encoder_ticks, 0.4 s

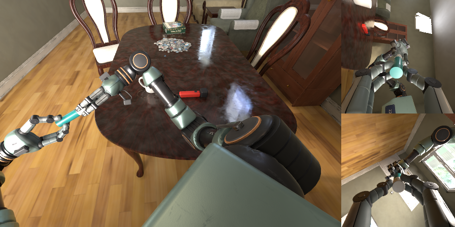R joints 30 24 103 90 -92 -99, 542 -139 250, 18 91 -37, -74 37 56, 17, tips 0 -19 145, 12 13 146, -12 17 147. L joints 46 -9 48 98 -101 102, 564 -66 234, -31 -92 23, 16 19 97, 13, tips 0 15 145, 12 -17 146, -12 -13 145. Torso joints 598. Camera 107 -61 599, 45 -51 -73, -75 -66 0
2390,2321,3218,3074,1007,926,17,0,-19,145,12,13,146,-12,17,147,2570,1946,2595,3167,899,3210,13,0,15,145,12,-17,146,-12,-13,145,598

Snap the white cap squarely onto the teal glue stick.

2390,2323,3218,3075,1007,926,32,0,-26,145,12,24,146,-12,23,147,2570,1947,2593,3167,898,3210,0,0,-6,134,12,5,137,-12,2,139,598
